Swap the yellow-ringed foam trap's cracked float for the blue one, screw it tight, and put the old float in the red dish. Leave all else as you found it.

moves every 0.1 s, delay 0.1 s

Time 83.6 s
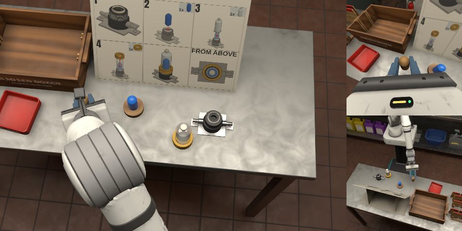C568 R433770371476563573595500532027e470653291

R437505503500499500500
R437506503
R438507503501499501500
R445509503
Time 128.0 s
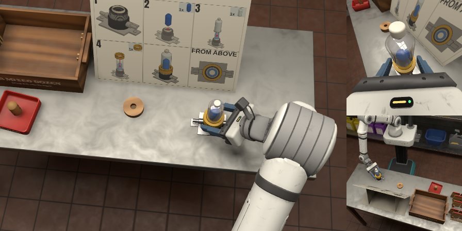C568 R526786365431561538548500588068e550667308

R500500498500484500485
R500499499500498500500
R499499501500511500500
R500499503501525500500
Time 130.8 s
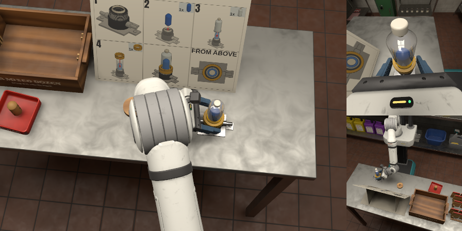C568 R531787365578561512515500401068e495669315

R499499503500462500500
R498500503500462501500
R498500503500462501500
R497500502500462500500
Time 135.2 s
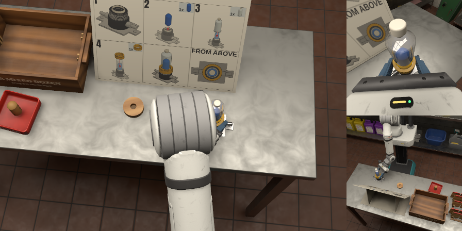C568 R530787366551562560576501435058e504660311

R502500498500524499500
R500500498500519500500
R501500500500513500500
R501500499500510500500
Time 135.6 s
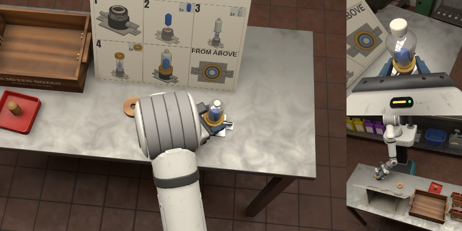C568 R531787366567562542553500415058e498663312

R500500499500509499500
R500500499500509499500
R500500499500509500500
R500500499500509500500
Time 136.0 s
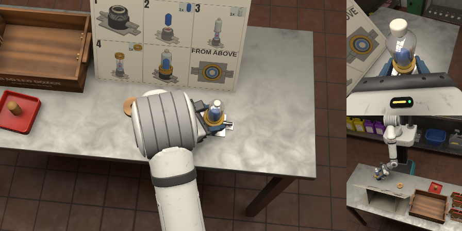C568 R531787365571561534543500410058e496665313

R500500499500509500500
R501500500500509500500
R500500500500500500500
hold
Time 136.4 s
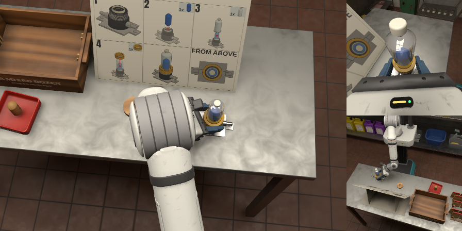C568 R531787365573562530537501407058e496666313

hold
hold
hold
R500500500500498500513
hold
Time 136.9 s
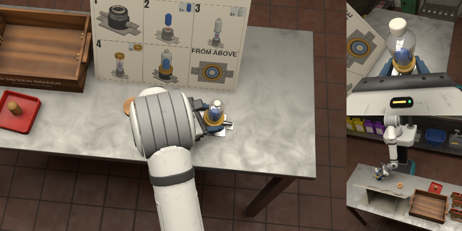C568 R531787365573562530538501408057e496666313

hold
hold
R500499500500500500503
R497497499500499500500
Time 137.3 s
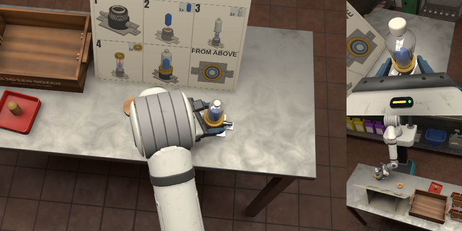C568 R531787365572562531539501408073e496665313

R492494497500497500510
R483487492500495500500
R475478487500492500515
R469469481500489500500
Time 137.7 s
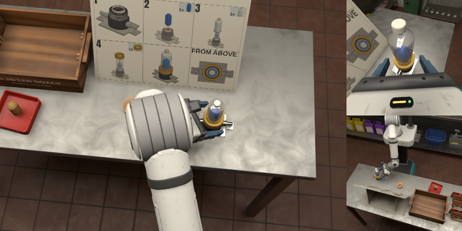C568 R526783363570562535544501410087e492659308

R467462476499487500508
R471461475499488499500
R478465477500490499500
R486474483500493500500
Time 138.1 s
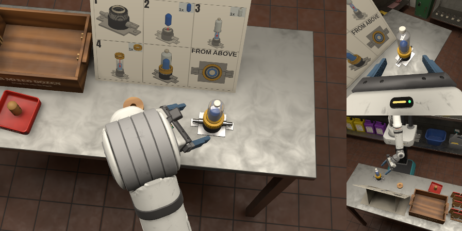C568 R514769354564562546558500419100e489647295

R492483489500496500500
R496491495500498500500
hold
hold
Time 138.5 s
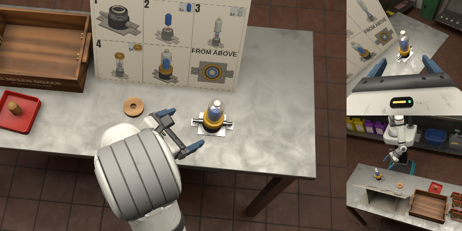C568 R509761348560561551565500424100e489640286

hold
hold
hold
hold
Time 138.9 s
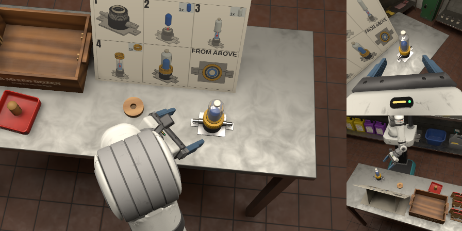C568 R509761348560561551565500424100e489640286

hold
hold
hold
hold
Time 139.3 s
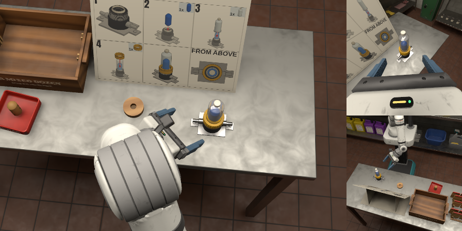C568 R509761348560561551565500424100e489640286

done
